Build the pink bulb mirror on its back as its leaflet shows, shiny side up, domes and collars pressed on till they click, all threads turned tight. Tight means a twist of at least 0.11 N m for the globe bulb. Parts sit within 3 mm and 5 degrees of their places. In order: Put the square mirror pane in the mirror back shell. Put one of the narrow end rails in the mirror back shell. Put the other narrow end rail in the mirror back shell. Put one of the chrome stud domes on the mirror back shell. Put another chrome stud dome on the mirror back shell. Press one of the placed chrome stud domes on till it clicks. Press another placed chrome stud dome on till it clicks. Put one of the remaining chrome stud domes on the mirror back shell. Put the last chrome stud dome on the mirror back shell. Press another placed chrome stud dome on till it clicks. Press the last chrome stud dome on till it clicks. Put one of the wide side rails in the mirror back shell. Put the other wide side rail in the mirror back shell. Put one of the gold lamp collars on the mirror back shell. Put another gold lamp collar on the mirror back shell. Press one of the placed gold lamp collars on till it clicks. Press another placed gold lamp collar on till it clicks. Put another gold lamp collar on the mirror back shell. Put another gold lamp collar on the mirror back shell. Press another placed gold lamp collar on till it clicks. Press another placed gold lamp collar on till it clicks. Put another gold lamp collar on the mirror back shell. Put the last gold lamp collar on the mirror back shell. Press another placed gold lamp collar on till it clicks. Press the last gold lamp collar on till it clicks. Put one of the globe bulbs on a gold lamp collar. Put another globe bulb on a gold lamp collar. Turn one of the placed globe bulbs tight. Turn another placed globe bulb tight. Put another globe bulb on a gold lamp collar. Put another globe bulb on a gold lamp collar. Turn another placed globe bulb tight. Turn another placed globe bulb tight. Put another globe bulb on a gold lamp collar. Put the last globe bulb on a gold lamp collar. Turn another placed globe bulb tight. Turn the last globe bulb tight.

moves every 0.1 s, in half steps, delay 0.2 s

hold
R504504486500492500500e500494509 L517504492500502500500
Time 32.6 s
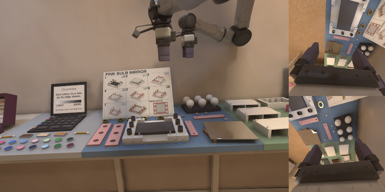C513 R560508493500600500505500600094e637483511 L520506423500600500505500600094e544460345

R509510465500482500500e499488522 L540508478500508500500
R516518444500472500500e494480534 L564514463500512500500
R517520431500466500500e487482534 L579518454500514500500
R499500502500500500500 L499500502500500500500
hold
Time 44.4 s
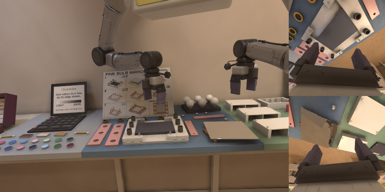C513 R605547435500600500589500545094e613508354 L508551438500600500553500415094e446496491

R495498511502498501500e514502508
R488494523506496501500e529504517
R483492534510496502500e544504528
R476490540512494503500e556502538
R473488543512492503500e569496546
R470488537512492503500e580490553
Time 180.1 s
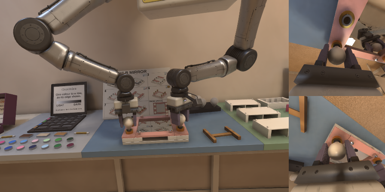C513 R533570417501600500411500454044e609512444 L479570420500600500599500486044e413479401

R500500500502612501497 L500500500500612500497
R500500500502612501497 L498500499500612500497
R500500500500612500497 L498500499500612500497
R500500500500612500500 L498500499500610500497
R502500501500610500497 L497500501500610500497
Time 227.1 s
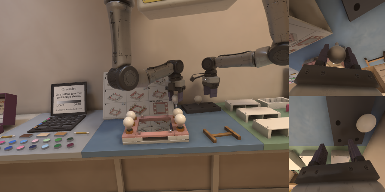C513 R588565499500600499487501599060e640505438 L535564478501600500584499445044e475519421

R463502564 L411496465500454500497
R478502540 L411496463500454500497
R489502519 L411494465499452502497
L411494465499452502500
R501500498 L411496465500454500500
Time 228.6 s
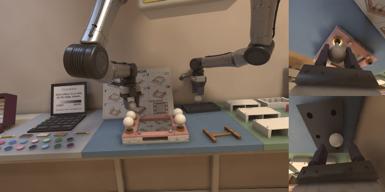C513 R580565514500600500487500599060e629505450 L481563458501600500592499540044e459500381

L500500500500500500497
R500512500 L502502501
R498536499 L502504501500500500497
R497554497500500500497 L504506500500500500497
R497554497 L503506499
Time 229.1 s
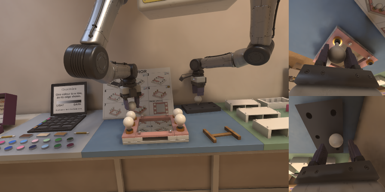C513 R579569514500600500487500599060e627505450 L481563458500600500592500540044e459500381

R498538499 L500504500500500500497
R500518500 L499504502500500500497
R502504501 L499506502
R502500501500500500497 L500508500500500500497
L500506500500500500497
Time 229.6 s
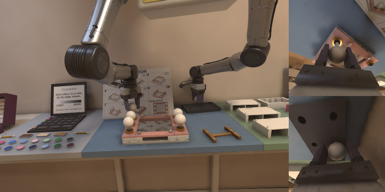C513 R579577513500600500487500599057e624507450 L481565458500600500592500540044e460501381

R500500500500500500497 L500502500500500500497
L500500500500500500497
R500500500500500500497 L500500500500500500497
L500500500500500500497
R500498500500500500497 L500500500500500500497
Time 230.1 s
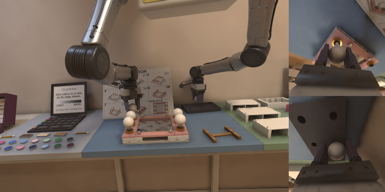C513 R579577513500600500487500599048e624507450 L481566458500600500592500540044e460501381

L500500500500500500497
R500500500500500500497 L500500500500500500497
L500500500500500500497
R500500500500500500497 L500500500500500500497
R500500500500500500497 L500500500500500500497
R500500500500500500497 L500500500500500500497
R500496500500500500497 L500500500500500500497
R500474500500500500497 L500500500500500500497
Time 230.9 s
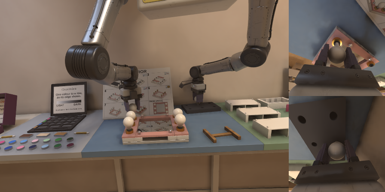C513 R579577513500600500487500599043e624507450 L481566458500600500592500540044e460501381

R499452497500496500497 L500500500500500500497
R487448481500472500497 L500498500500500500497
R469458460500446500497 L500498500500500500497
R457474444500430500497
R453486438500424500497
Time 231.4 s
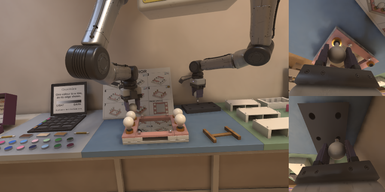C513 R576567509500600500468500595043e629505449 L481566458500600499592500540044e460501381

R453492433500422500500
R451492433500422500500 L500500500500500500497
R450492434498422499500 L500500500500500500497
R450492434498422499500 L500500500500500500497
R450494434499422502500 L500500500500500500497
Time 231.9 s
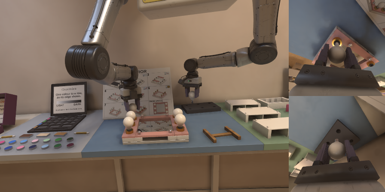C513 R563564492500600500413500550043e632504450 L481566458500600499592500540044e460501381

R450494434499422502500 L500500500500500500497
R452492435500422500500 L500500500500500500497
R450492434500422500500
R450492434500422500500
R450492434500422500497
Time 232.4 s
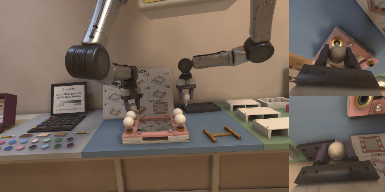C513 R550562474500600500402500480043e628502455 L481566458500600499592500540044e460501381

R452492435500422500497e462498522 L500500500500500500497
R454492436498426499497 L500500500500500500497
R459494445498436499497 L500500500500500500497
R468498459500450500497
R484508478499472502497
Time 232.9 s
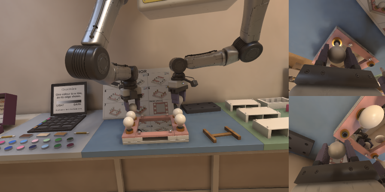C513 R538560458500600500437500422043e618501462 L481566458500600499592500540044e460501381

R495516491499490502497
R501514498500500500497
R500506500500502500497 L500500500500500500497
R499500502500500500497 L500500500500500500497
R501500503500500500497 L500500500500500500497
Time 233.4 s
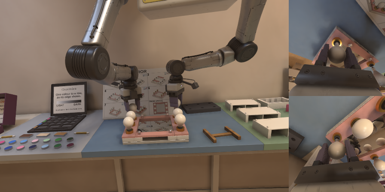C513 R535563454500600500447500415043e616501462 L481566458500600499592500540044e460501381

L500500500500500500497
R498502499498500499497 L500500500500500500497
R496506500498500499497 L500500500500500500497
R497506501 L500500500500500500497
R500506500500500500497 L500500500500500500497
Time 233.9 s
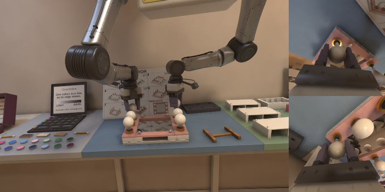C513 R535563455500600499448499415043e615501462 L481566458500600499592500540044e460501381

R502506501500500500497 L500500500500500500497
R500506500500500500497 L500500500500500500497
R500506500500500500497 L500500500500500500497
R500506500500500500497 L500500500500500500497
R500504500500500500497 L500500500500500500497
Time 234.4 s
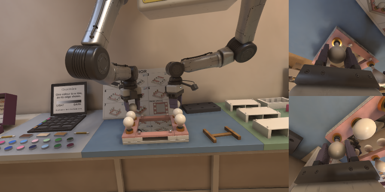C513 R535565455500600499448499415043e615501462 L481566458500600499592500540044e460501381

R500502500500500500497 L500500500500500500497
R500500500500500500497 L500500500500500500497
R500500500500500500497 L500500500500500500497
R500500500500500500497 L500500500500500500497
R500508500501500498497 L500508500500500500497
R500514500501508498497 L500514500500508500497
R500512500500548500497 L500512500500546500497
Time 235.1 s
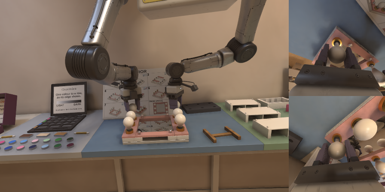C513 R535566455500600499448500415043e614502462 L481566458500600499592500540044e460501381

R500504500500588500500 L500504500501588498500
R499504502500610500500e507542424 L500504500501610498500
R499504502502614501500 L502504501500614500500
R499504502502616501500 L502504501502614501500
R501504503500614500500 L502504501502614501500
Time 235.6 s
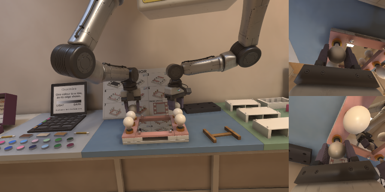C513 R535567455501600499407500463043e615510447 L481567458501600500598499478044e438497393

R501504503500614500500 L502504501500616500500
R501504503500616500500 L502504501500616500500
R504504502500616500500 L502504501500614500500
R504504502501614498500e470522415 L502504501500614500500
R504504502501614498500 L502504501502616501500
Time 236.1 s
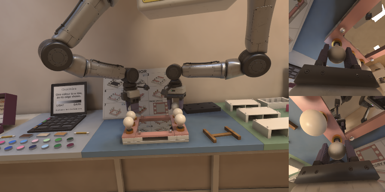C513 R535567455500600499421501561043e612517428 L481568458501600500530500405044e418490416

R504504502501616498500 L502504501502616501500
R504504500500616500500 L502504501500614500500e481484564
R504504500500614500500 L502504501500614500500
R504504500501614498500 L502504501500614500500
R504504500499614497500 L502504501501614498500
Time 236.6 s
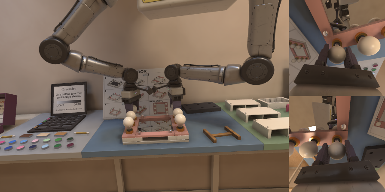C513 R534567455500600500513500599043e600520407 L481568458500600500433500426044e412485435

R505504498500616500500 L502504501501614498500
R505504498500616500500 L502504501500616500500
R503504497500616500500 L502504501500616500500
R503504497498614499500 L502504501500614500500
R503504497498614499500e438476462 L502504501502614501500
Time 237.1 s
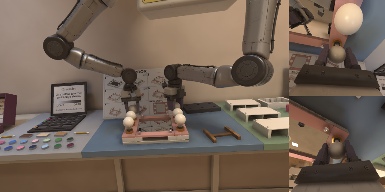C513 R535568455500600500592500539043e583517389 L481568458500600500402500520044e410482449

R503504497500614500500e471488481 L502504501501616498500
R503504497500616500500e491496491 L502504501500616500500
R502504496500608500510e499498497 L503504499502608501510
R502504496500568500500e503500499 L503504499500568500500
R502504496500526500500 L503502499500526500500
